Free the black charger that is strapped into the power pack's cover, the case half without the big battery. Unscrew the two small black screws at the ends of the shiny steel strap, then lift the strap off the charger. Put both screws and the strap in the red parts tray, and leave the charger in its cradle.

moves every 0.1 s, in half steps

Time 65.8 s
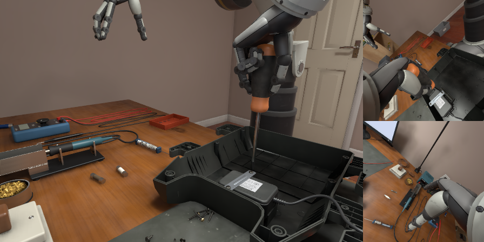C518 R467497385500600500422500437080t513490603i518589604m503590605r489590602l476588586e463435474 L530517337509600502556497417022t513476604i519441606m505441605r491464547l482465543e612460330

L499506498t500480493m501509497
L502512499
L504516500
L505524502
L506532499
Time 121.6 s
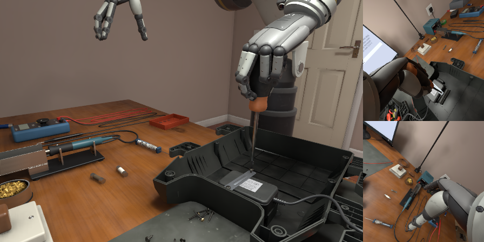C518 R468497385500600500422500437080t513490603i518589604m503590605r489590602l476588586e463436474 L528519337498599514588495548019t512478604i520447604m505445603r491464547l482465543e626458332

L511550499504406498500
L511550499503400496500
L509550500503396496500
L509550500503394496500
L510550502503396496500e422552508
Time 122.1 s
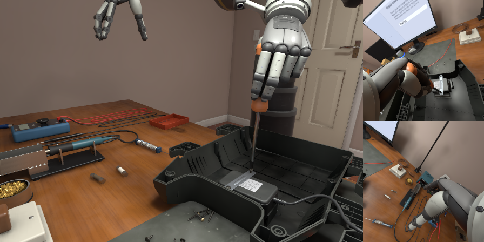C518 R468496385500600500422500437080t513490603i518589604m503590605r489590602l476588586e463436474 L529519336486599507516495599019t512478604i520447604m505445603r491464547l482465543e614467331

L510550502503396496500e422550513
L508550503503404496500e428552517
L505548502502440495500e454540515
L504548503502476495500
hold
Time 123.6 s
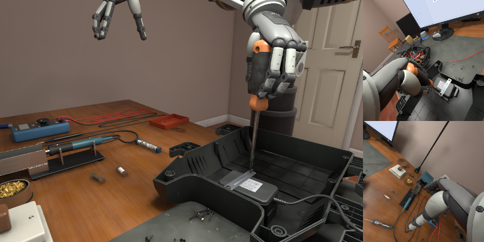C518 R467496384500600500422500437080t513490603i518589604m503590605r489590602l476588586e463436474 L528518334485599503476494597020t512477604i520446605m505444604r491464547l482465543e604470332

L489502490500604500500e572464492
L486502489500604500500e570468498
L486502489502604499500e560470500
L487502491502602499500e545472501
L487500491500600500500e529472500
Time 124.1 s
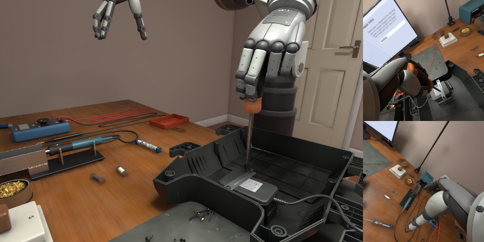C518 R467496385500600500422500437080t513490603i518589604m503590605r489590602l476588586e463436474 L524518332495599514566493575020t512477604i520446605m505444604r491464547l482465543e620461331

L489500490501592502500e513476498
L489500492501582502500e498484496
L489500492501576502500
L490500494500576500500
L492500493500574500500
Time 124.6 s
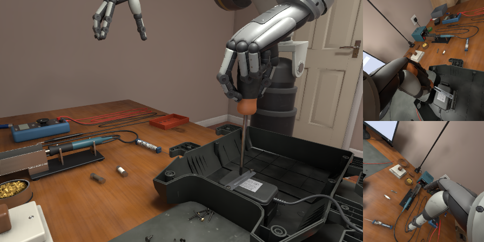C518 R467496384500600500422500437080t513490603i518589604m503590605r489590602l476588586e463436474 L522518330506599514599493507020t512477604i520446605m505444604r491464547l482465543e619458330

L491500495500578500500
L490502494500586500500
L490504494500594500500
L490508494499600498500
L490508494500590500500e410508507
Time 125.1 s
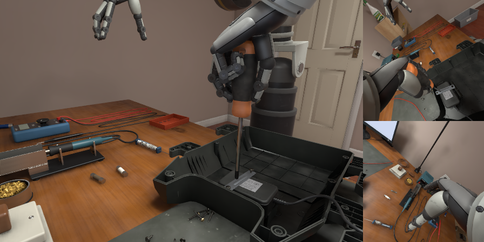C518 R467497384500600500422500437080t513490603i518589604m503590605r489590602l476588586e463436474 L520519328515599505573493432020t512477604i520446605m505444604r491464547l482465543e602463330

L494504496500552500500
L499502498500518500500
hold
L500502500
L497502499
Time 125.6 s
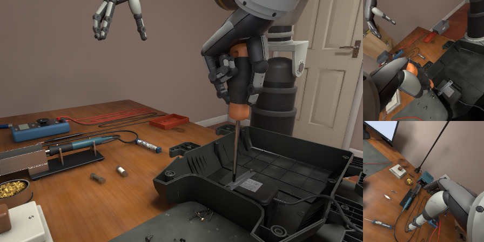C518 R467497384500600500422500437080t513490603i518589604m503590605r489590602l476588586e463436474 L519519327515599502555493417020t512477604i520446605m505444604r491464547l482465543e595463331

L492500493
L486500489
L489502492
L496504497
L500504500
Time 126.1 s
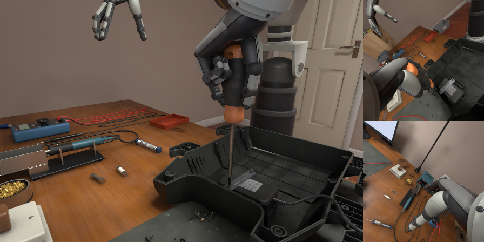C518 R467497384500600500422500437080t513490603i518589604m503590605r489590602l476588586e463436474 L517520326515599502555493417020t512477604i520446605m505444604r491464547l482465543e592463331

L500508500
L502514499
L504522503
L505530502
L507538501
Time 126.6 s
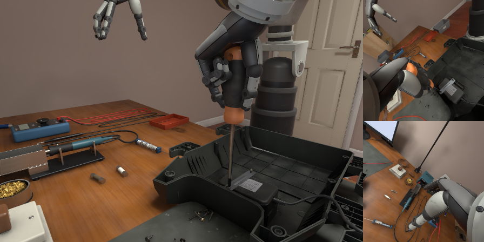C518 R468496385500600500422500437080t513490603i518589604m503590605r489590602l476588586e463436474 L517520326514599501555493417019t513477604i520446604m505444603r491464547l482465543e592464332

L509544500
L510548502
L509548500
hold
hold
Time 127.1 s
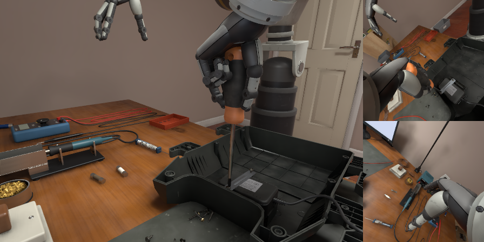C518 R468497385500600500422500437080t513490603i518589604m503590605r489590602l476588586e463436474 L517520326513599501555493417019t513477604i520446604m505445603r491464547l482465543e592464332

hold
L510550498502460495500
L508550498503422496500e570508493
L513550498501406497500
L510550498503406496500
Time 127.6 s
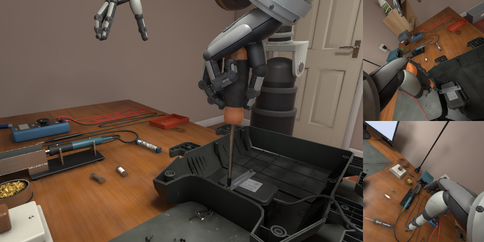C518 R468497385500600500422500437080t513490603i518589604m503590605r489590602l476588586e463436474 L517520326511599508590493458019t512477604i520447604m505444603r491464547l482465543e603463330

L510550498504412498500
L511550499504420498500
L512550501503424496500
L510550502503424496500
L510550502503426496500
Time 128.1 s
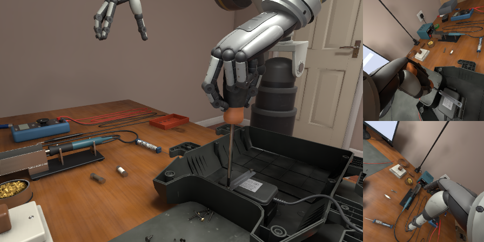C518 R468497385500600500422500437080t513490603i518589604m503590605r489590602l476588586e463436474 L516520326501599514596495529019t512478604i520447604m505445603r491464547l482465543e614460330

L512550501503422496500
L512550501503418496500
L509550500504412498500
L509550500503406496500
L509550500503404496500
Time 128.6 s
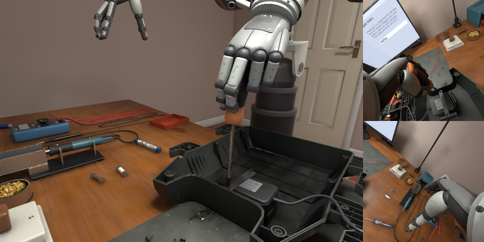C518 R468496385500600500422500437080t513490603i518589604m503590605r489590602l476588586e463436474 L516520326489599511547495588019t511477604i520447604m505444603r491464547l482465543e612464331

L509550500503404496500e443540510
L510550502503402496500e434538511
L508550503503402496500e428542517
L506550504503402496500e428544521
L506550504503404496500e428544525
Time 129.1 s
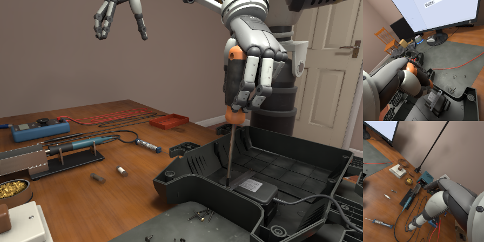C518 R468496385500600500422500437080t513490603i518589604m503590605r489590602l476588586e463436474 L517520325482598500461493592019t511477604i520447604m505444603r491464547l482465543e595471333

L506550504502428495500
L505550502502466495500
hold
hold
L503546501502498495500
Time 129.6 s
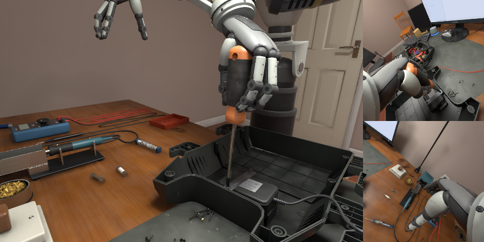C518 R468496385500600500422500437080t513490603i518589604m503590605r489590602l476588586e463436474 L517520325483598496441493580019t511477604i520447604m505444603r491464547l482465543e588474335

L499524498503494496500
L496500495503490496500
L496496495501492497500
L497494499500504500500
L503494501500542500500
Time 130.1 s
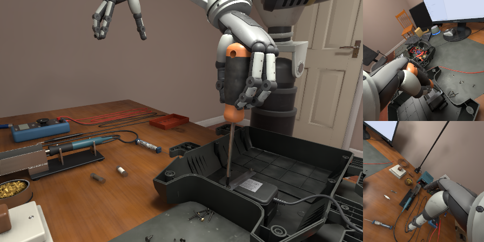C518 R467496384500600500422500437080t513490603i518589604m503590605r489590602l476588586e463436474 L516519325484599497439493579020t512477604i520446605m505444604r491464547l482465543e587474335

L503500501500584500500e564472481
L504506500500604500500
L503504501500608500500
L502502504500608500500e581470488
L501502502500608500500
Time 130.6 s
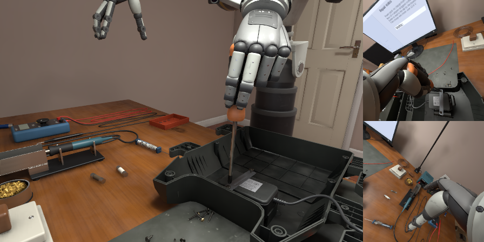C518 R467496385500600500422500437080t513490603i518589604m503590605r489590602l476588586e463436474 L517519326489599511534494594020t512477604i520446605m505444604r491464547l482465543e607466331

L501502502502606499500
L502502504502604499500e544470499
L503500501501594502500
L502500499501582502500
L501502502500578500500
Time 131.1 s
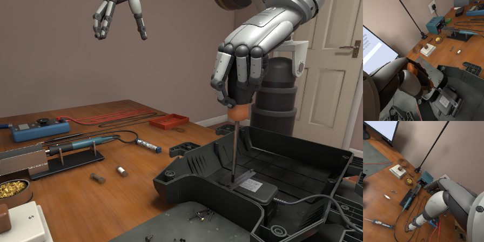C518 R467496385500600500422500437080t513490603i518589604m503590605r489590602l476588586e463436474 L518519326502599515594493534020t512477604i520446605m505444604r491464547l482465543e617460330

L500502500500578500500
L501502502500578500500
L502500504500580500500
L502502504502590499500e451508499
L502502504502598499500
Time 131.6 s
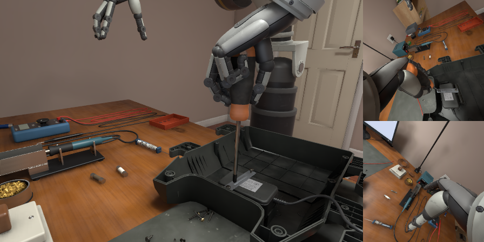C518 R467496384500600500422500437080t513490603i518589604m503590605r489590602l476588586e463436474 L519519327513599510591493458020t512477604i520446605m505444604r491464547l482465543e609461330

L502500504500604500500
L504502505500596500500
L502500504500558500500
hold
L502500499
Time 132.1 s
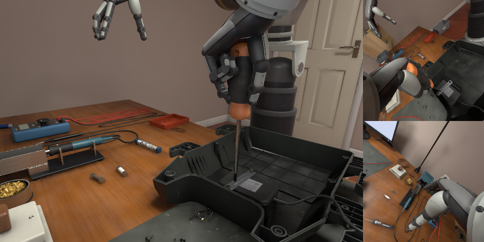C518 R467496385500600500422500437080t513490603i518589604m503590605r489590602l476588586e463436474 L520519327516599502556493417020t512477604i520446605m505444604r491464547l482465543e595464331

hold
L496502497
L488502493500502500500
L481500489
L486502493t501479494m500507498
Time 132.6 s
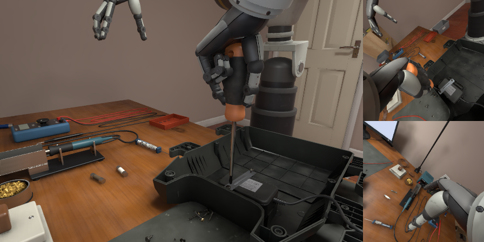C518 R467497384500600500422500437080t513490603i518589604m503590605r489590602l476588586e463436474 L517519326516599502555493417020t512477604i520446605m505444604r491464547l482465543e592464332

L495504498
L500506500
L502508499
L502514499
L503522501
